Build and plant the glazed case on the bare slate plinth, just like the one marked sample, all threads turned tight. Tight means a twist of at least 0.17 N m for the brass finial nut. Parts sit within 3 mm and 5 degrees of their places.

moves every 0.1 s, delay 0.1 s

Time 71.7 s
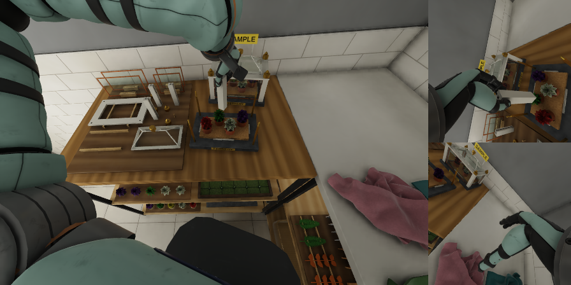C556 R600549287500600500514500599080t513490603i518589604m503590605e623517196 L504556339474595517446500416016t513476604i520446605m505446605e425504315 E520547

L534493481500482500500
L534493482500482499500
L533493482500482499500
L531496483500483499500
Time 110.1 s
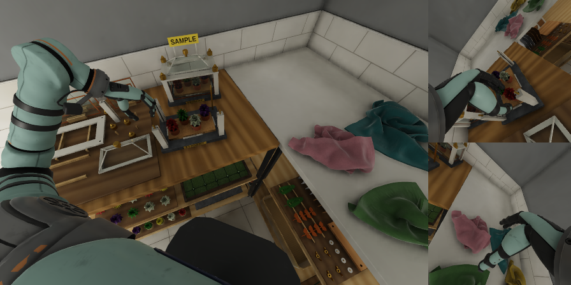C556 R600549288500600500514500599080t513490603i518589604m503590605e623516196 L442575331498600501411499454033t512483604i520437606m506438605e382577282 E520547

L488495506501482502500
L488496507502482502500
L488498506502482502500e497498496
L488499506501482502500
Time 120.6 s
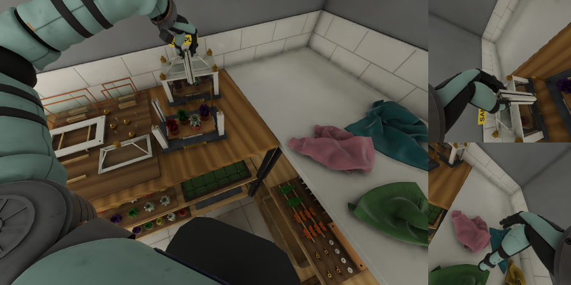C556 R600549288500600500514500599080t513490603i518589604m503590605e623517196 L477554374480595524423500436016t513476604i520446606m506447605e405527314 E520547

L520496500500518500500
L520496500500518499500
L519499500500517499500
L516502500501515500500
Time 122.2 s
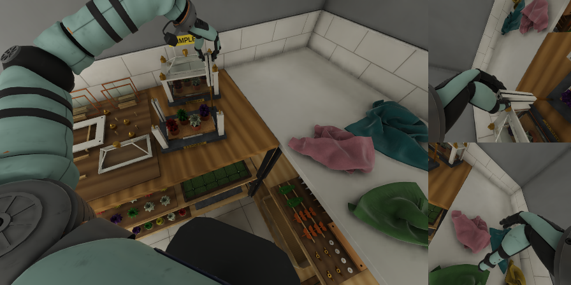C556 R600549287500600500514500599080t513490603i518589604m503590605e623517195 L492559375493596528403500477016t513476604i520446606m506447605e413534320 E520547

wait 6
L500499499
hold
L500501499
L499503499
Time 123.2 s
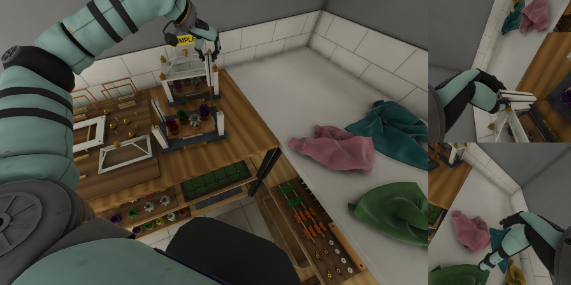C556 R600549287500600500514500599080t513490603i518589604m503590605e623517195 L492559375493596528403500477016t513476604i520446606m506447605e413534320 E520547

L499504499
L499503499
L500501498
Lt499495499m499504499
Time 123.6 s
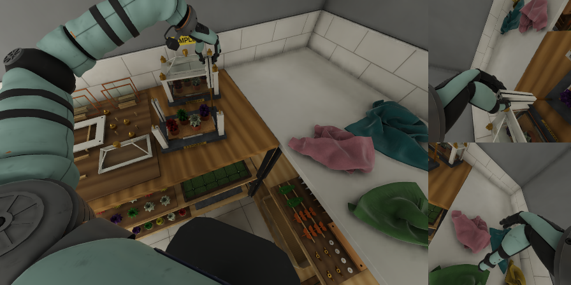C556 R600549287500600500514500599080t513490603i518589604m503590605e623517195 L492561375493596528403500477016t513476604i520446606m506447605e413535320 E520547

hold
hold
L499507499
L499516499
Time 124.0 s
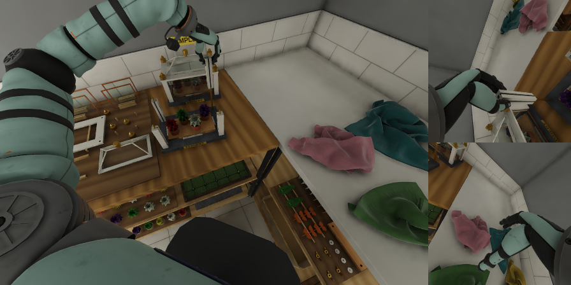C556 R600549287500600500514500599080t513490603i518589604m503590605e623517195 L492562375493596528403500477016t512476604i520447606m505447606e413535320 E520547

L499523499
L499528499
L499534499
L500538499
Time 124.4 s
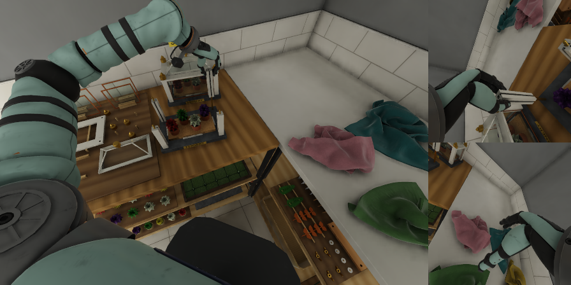C556 R600549287500600500514500599080t513490603i518589604m503590605e623517195 L492574375493596528403500477016t512476604i520447606m505447606e411540320 E520547

L500535499
L499528499501500500500t500496499i500501500m500503499
L499520499t500499500i500501500m500501500
L499513499t500501500i500499500m500499500
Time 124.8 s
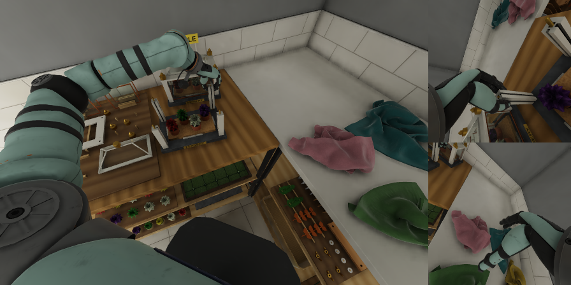C556 R600549287500600500514500599080t513490603i518589604m503590605e623517195 L492589375493595529403500477017t512476604i520446606m505447606e411548320 E520547

L499506499t500501500m500499500
Lt500502500i500497500m500498500
Lt500503500i500497500m500497500
Lt500506500i500494500m500493500
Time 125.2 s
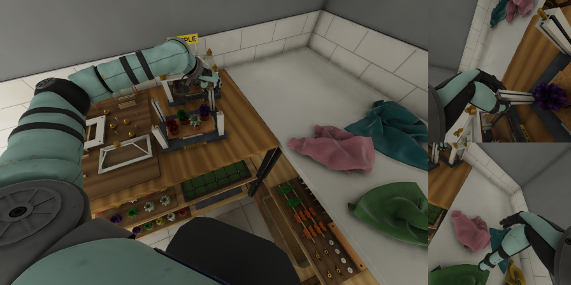C556 R600549287500600500514500599080t513490603i518589604m503590605e623517195 L492591375493595529403500477020t512478605i520445606m505445606e410550319 E520547

Li500494500m500493500
hold
Lt501501500
hold
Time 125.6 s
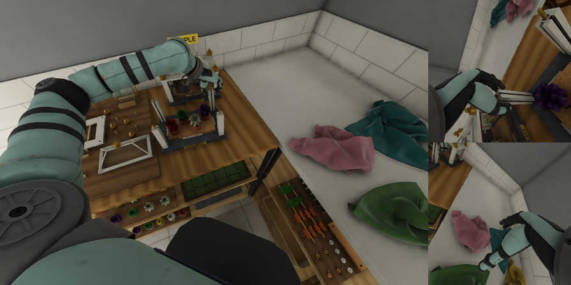C556 R600549287500600500514500599080t513490603i518589604m503590605e623517195 L492591375493595529403500477032t512483605i520439606m505438606e410550319 E520547

L500490499
L499480499
L498467499
L495456499500499500500t500498500i500502500m500503500
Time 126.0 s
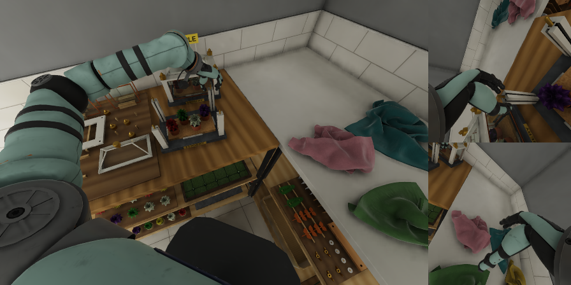C556 R600549287500600500514500599080t513490603i518589604m503590605e623517195 L492586375493595529403500477032t513483605i520438606m505438606e410548319 E520547

L484455499499495500500t500494500i500506500m500506500
L469461498498490499500i500506500m500506500
L457476498498487498500t500495500i500507500m500507500
L449491499498485498500t500495500m500505499
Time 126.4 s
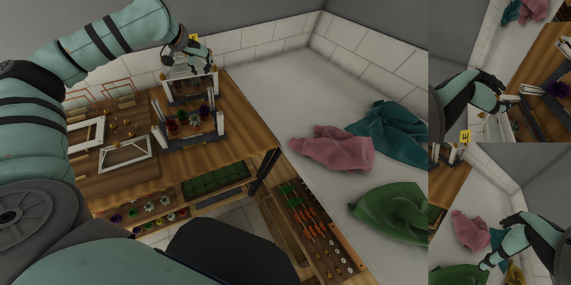C556 R600549287500600500514500599080t513490603i518589604m503590605e623517195 L482568375491596527406501467022t513478605i520443606m505443606e406539317 E520547

L445501499497484498500t500497499i499503499
L445505499497483498500t499500500i500502500
L446506498497483499500t500499500i500501500
L447505498497484499500
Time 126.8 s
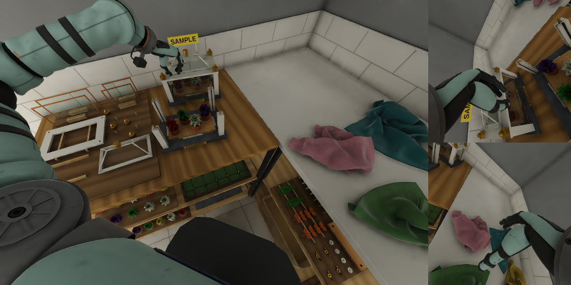C556 R600549288500600500514500599080t513490603i518589604m503590605e623517195 L458569374488597521417502444015t513475604i520447605m505447605e392534305 E520547

L447505498498484498500
L446506498498483498500
L446505499498483499500
L446505499498484499500
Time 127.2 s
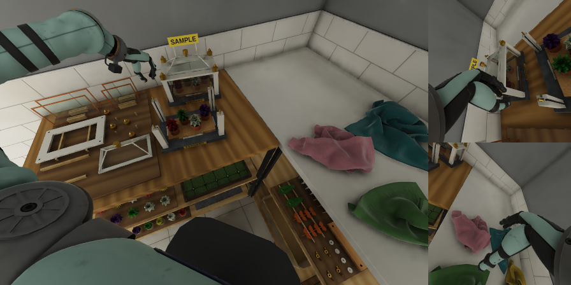C556 R600549288500600500514500599080t513490603i518589604m503590605e623517196 L434573374487598514434502425014t513474605i520448606m505447605e383527292 E520547

L446505498498484498500
L446505498498483498500
L446505498498483498500
L446505498499484498500
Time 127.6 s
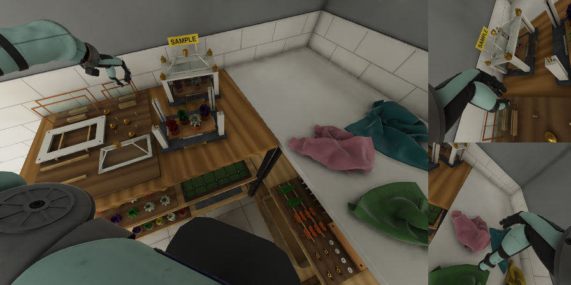C556 R600549288500600500514500599080t513490603i518589604m503590605e623517196 L410576374488599507456501410014t513474605i520448606m505447605e380521283 E520547

L445505498499484498500
L445506498499483498500
L446506498499483498500
L446505498499483497500
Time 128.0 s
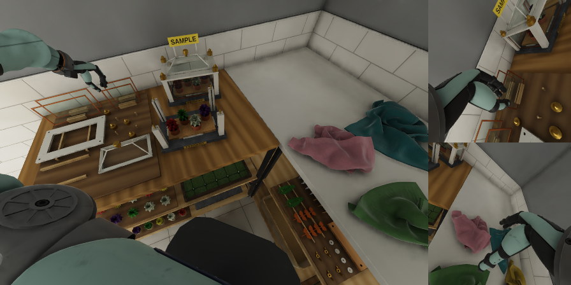C556 R600549288500600500514500599080t513490603i518589604m503590605e623517196 L386579373491600503480501402014t513474605i520448606m505447605e379518279 E520547

L446505498499484498500
L446505498499484498500
L446506498499483498500
L446506498500483498500
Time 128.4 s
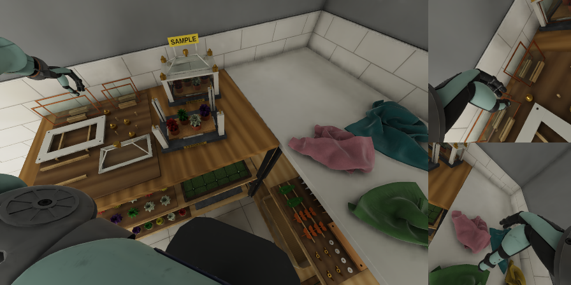C556 R600549288500600500514500599080t513490603i518589604m503590605e623517196 L361582373496600499505499400014t513474605i520448606m505447605e379521280 E520547

L449505498500484498500
L451505498499485498500
L461504498499488499500
L473503498500491500500
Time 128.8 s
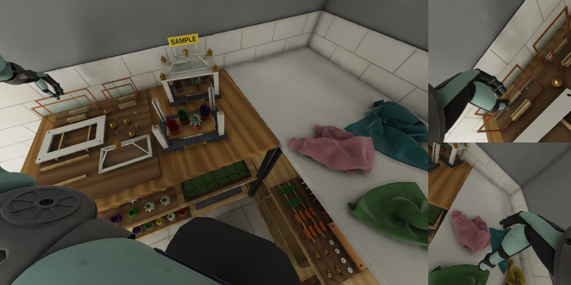C556 R600549288500600500514500599080t513490603i518589604m503590605e624517196 L339585372500600497528497404014t513474605i520448606m505447605e380529287 E520547

L485501499500495500500
hold
L501499499
hold
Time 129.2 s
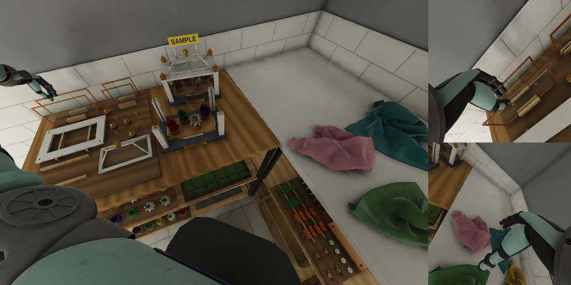C556 R600549288500600500514500599080t513490603i518589604m503590605e624517196 L333586372501600497534497406014t513474605i520448606m505447605e381536292 E520547

hold
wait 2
L502497499
hold
hold
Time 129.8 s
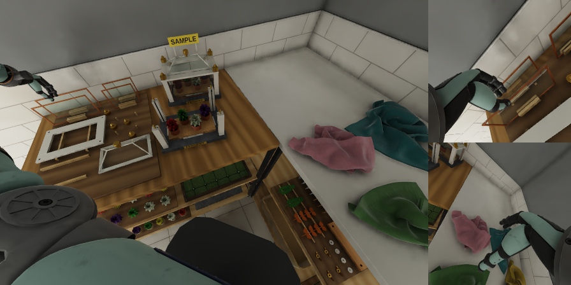C556 R600549288500600500514500599080t513490603i518589604m503590605e624517196 L334586372501600497534497406014t513474605i520448606m505447605e381535291 E520547

L501506498502500501500
L501514497503500501500t500497500i500504500m500502500
L500516497t500495500i500506500m500505500
L501513499i500506500
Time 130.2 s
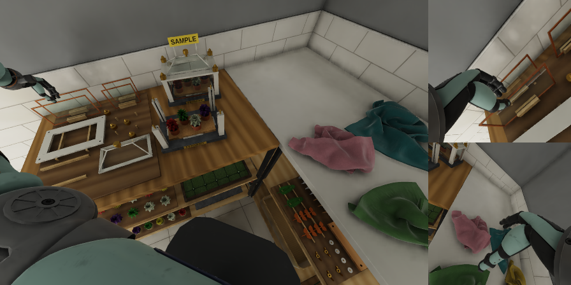C556 R600549288500600500514500599080t513490603i518589604m503590605e623517196 L334589372500600499534499406013t513474605i520448606m505448605e380535290 E520547

L501507499t500495500i500507500m500505500
Lt500495500i500506500m500505500
Lt500495500m500505500
Lt500499500i499504499m500503500
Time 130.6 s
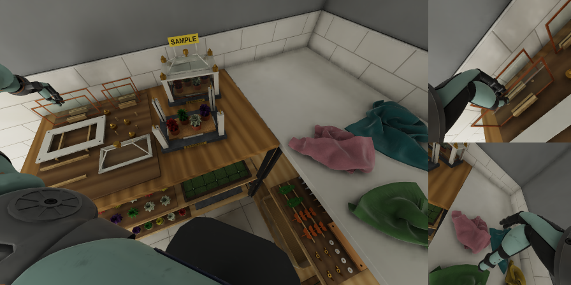C556 R600549288500600500514500599080t513490603i518589604m503590605e624517196 L334593372500600500534500406002t513469605i521455606m505454605e380536290 E520547

Lt501487495i498508497m500504497
Lt503476488i496513494m499508494
L500493499t504468482i495516492m499512492
L501483499
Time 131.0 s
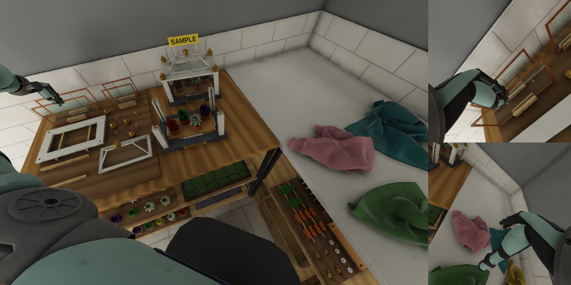C556 R600549288500600500514500599080t513490603i518589604m503590605e624517196 L334593372500600500534500406000t513467605i522457606m505456604e380536290 E520547

L508473498501500500500i493517492
L519468498
L531471497501501501500i495518491m499512493
L544478497
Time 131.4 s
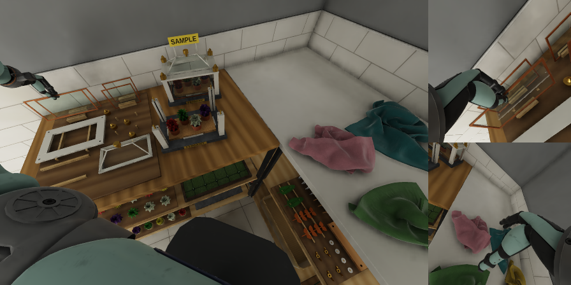C556 R601549288500600500514500599080t513490603i518589604m503590605e624517196 L338584372500600500534500406000t513466604i520457606m505456604e380529286 E520547

L551484497502501500500
L553486498
L553486498502502499500
L553487498
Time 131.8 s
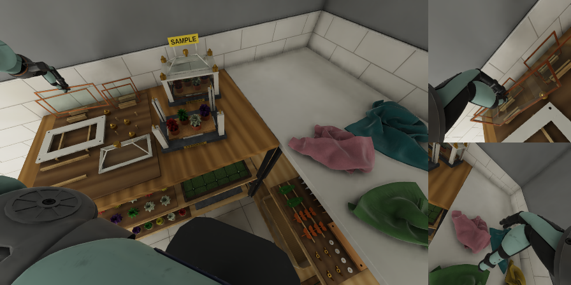C556 R600549288500600500514500599080t513490603i518589604m503590605e623516196 L358577371498600503533503406000t512466604i520458606m507456604e380517277 E520547

L553487497501501500500
L552486497501501500500
L552486498502502500500
L552486498
